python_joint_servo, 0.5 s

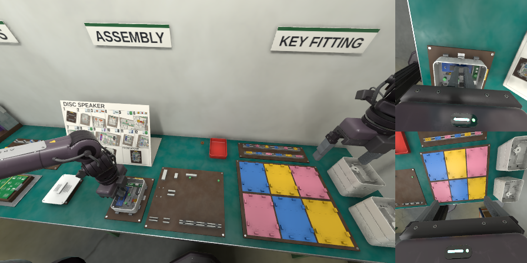R joints -11 132 16 114 -72 38 130, 413 -356 305, 0 0 -100, 0 -100 0, 110. L joints 98 78 -122 119 -68 -10 40, 353 339 44, 0 0 -100, 100 2 0, 11. Torso joints 739. Base. Camera 135 9 646, 70 8 -71, 11 -99 0
right.servo_j([-0.190, 2.305, 0.287, 1.985, -1.258, 0.659, 2.275])
right.gripper.move(0.110)
left.servo_j([1.717, 1.359, -2.123, 2.083, -1.191, -0.172, 0.702])
left.gripper.move(0.011)
torso.move(0.739)
base.move(0.000, 0.000, 0.000)

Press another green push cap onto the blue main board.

left.servo_j([1.719, 1.355, -2.120, 2.081, -1.196, -0.166, 0.706])
left.gripper.move(0.026)
